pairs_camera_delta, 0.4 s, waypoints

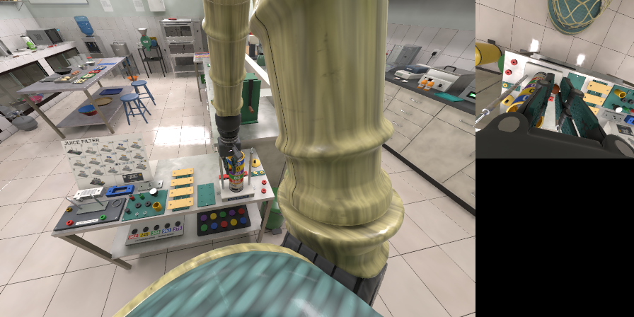R -32 37 674, 0 72 69, -98 13 -14, 14. Base. Head -41 44. Camera 803, 0 -72 -69

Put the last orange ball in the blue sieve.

position x=+24 y=-62 z=+30 rotation rx=+0.1 ry=+0.3 rz=-0.3 grip=-14 | base forward=+0 left=+0 turn_left=+0.0
